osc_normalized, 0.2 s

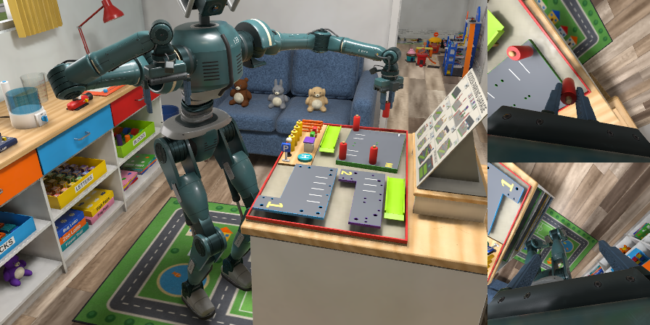R 238 -313 347, 0 -1 -100, -19 -98 1, 110. L 405 627 128, 2 -1 -100, 36 93 0, 26. Base. Camera 1329 -993 800, -66 59 -46, 68 74 -3

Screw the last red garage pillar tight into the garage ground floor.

[0.000, 0.000, 0.000, 0.000, 0.000, 0.000, -1.00, 0.154, -0.037, -0.031, 0.000, 0.000, 0.000, 0.66, -0.001, 0.002, 0.000]
